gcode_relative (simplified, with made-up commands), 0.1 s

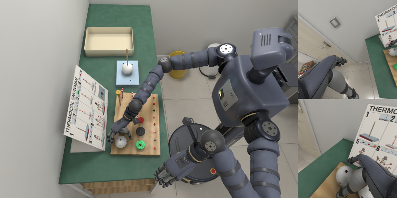R 657 83 68, -7 48 -88, 99 13 -1, 96, tips 15 -9 124, 23 102 126, 6 103 125, -10 40 66, -22 39 60. L 462 316 349, 0 0 -100, -92 -38 0, 96, tips 15 12 123, 21 -106 124, 4 -106 125, -13 -107 122, -28 -104 102. Base. Camera 619 469 1090, -12 -53 -84, -99 11 7

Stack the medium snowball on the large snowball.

T1 G91 G1 X0.1 Y-0.2 Z-2.8 A0.0 B0.0 C0.0 S95.9
